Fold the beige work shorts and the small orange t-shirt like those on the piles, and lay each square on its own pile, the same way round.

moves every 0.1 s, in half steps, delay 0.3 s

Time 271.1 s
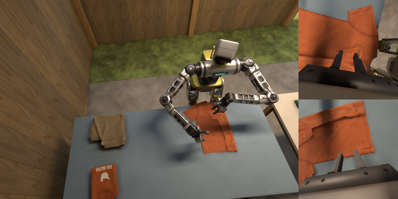C559 R581838360555583505508500400033e511790416 L608833414467594497492500600032e695787413

R505510475 L436514511499500496500
R505512478 L437516510
R506512480 L439518509501500497500
R505510482 L444520506499500496500
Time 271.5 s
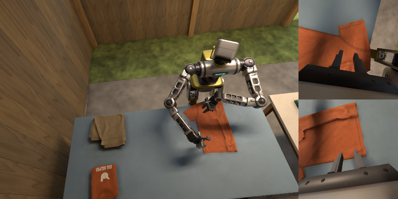C559 R583841351557582505509500400033e518791411 L589836419467594497492500600032e676789409

R504510488 L447518504499500496500
R503510491 L450518504501500497500
R503510491 L454518504501500497500
R503508493 L457518500501500497500
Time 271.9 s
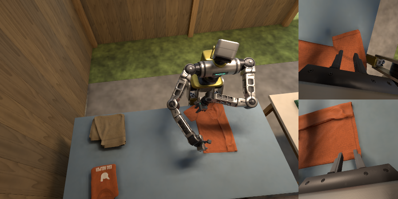C559 R584843346557582505509500400033e523792408 L575840421470595497492500600032e660790409

R502506496 L461516499
R501506497 L468514499499500498500
L482508498
R500502500 L494502499500500500500
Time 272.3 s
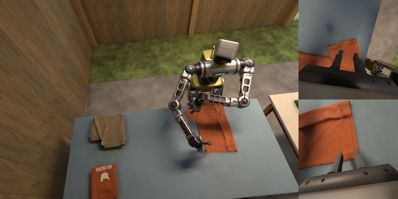C559 R585846344557582505508500400033e526792407 L563845422473596498492500600032e649792411

hold
hold
R500506500501500494500 L499506498
R499512498502500489500 L499514498
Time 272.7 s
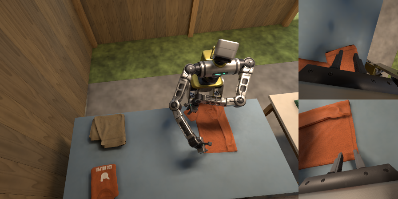C559 R585846343557582505508500400033e527792407 L558847422474597497492501600032e644792413

R499516498501500487500 L499518498
R499516498500500486500 L499520496
R499518498502500484500 L499522496
R499518498503500483500 L499522496502500499500
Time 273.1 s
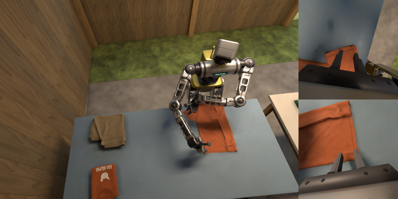C559 R585848343559580505508500400033e527794407 L558848421474597497492501600032e644793413

R497518499503500486500 L499518498
R497514499500500488500 L499514498
R500506500500500493500 L499508498
R500502500
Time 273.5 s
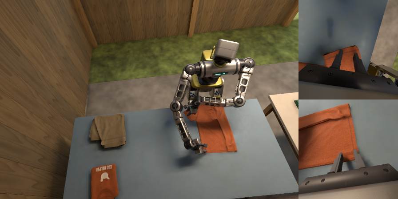C559 R584852343569572506508501400033e530797408 L558853421474597498492500600032e644794414

hold
hold
hold
R500502500 L500502500
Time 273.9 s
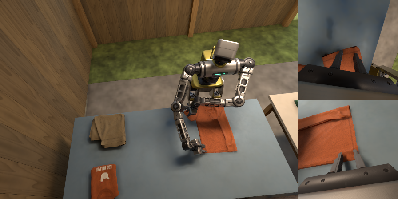C559 R584854343573568507508500400033e531799408 L558855420474597498492500600032e643795415

L502504499
R503502501
R503504501
L501504502
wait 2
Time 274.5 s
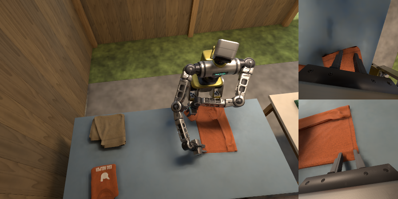C559 R584854343573568506508500400033e532799408 L558855420474597498492500600032e644795415

R500502500500500500490 L502504499500500500490
R500504500500500500490 L502504499500500500490
R500504500500500500495 L500504500500500500490
L500504500500500500497
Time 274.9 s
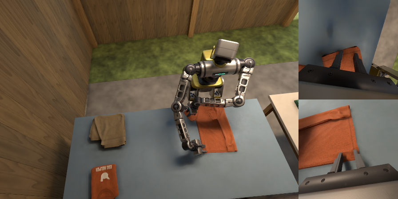C559 R584854343573568506508500400033e532799408 L558855420474597498492500600032e644796415

hold
hold
hold
hold
